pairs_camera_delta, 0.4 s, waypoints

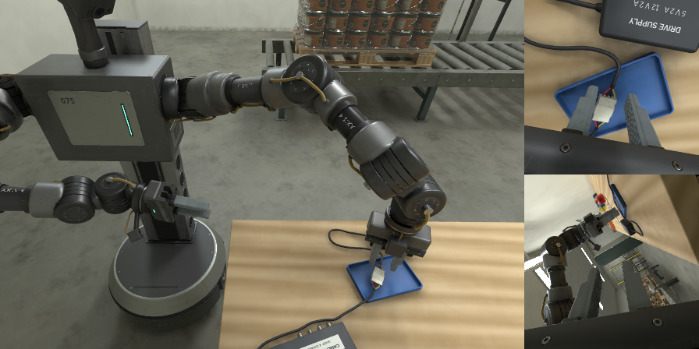R -131 80 667, 98 18 -3, -7 54 84, 26. L 268 192 651, -2 77 63, 93 25 -28, 33. Camera 599, 1 -77 -64

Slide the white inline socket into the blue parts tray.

R: position x=+0 y=+0 z=+0 rotation rx=+0.0 ry=+0.0 rz=+0.1 | L: position x=+0 y=-44 z=-36 rotation rx=+0.1 ry=+0.0 rz=+0.0
